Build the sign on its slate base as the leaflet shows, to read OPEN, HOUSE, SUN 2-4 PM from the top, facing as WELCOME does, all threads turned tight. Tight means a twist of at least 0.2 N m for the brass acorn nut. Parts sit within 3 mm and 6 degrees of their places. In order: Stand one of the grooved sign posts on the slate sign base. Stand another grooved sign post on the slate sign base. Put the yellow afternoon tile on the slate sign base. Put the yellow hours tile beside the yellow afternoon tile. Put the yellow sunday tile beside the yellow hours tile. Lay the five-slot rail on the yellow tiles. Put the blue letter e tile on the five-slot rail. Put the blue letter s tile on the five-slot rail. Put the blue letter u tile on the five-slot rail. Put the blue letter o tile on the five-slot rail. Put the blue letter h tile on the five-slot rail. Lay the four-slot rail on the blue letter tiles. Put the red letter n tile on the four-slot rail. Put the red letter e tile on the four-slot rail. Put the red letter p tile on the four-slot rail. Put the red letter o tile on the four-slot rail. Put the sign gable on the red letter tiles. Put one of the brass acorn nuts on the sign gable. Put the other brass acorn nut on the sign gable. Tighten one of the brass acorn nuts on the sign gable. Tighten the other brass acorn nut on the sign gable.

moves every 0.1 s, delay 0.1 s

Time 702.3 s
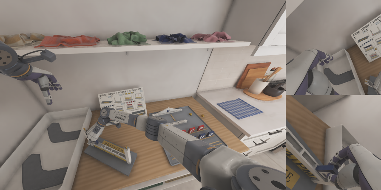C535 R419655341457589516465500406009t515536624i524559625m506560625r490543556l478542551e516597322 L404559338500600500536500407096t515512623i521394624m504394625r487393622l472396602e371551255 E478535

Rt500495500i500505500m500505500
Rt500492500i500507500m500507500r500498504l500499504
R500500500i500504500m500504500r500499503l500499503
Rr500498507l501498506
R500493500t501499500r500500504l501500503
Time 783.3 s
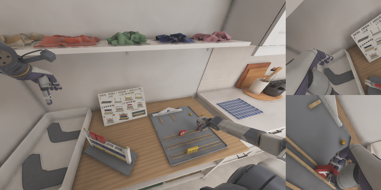C535 R625673378530595508475500597008t515535624i524559625m507558626r490540564l479539558e627583282 L404559338500600500536500407096t515512623i521394624m504394625r487393622l472396602e371551255 E478535

Rm499493497r500500497l501500497
R500499501l500500498
Rr500500497l500500498
hold
Rr500501497l500501498
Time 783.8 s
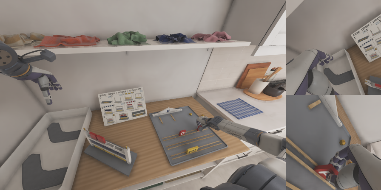C535 R625673378530595508475500597008t515536624i524558625m506558626r490540560l479540554e627583282 L404559338500600500536500407096t515512623i521394624m504394625r487393622l472396602e371551255 E478535

hold
hold
R500492500r499501499l500501498
R499485500
R491484500501498500500
R479489499500495500500r500501499
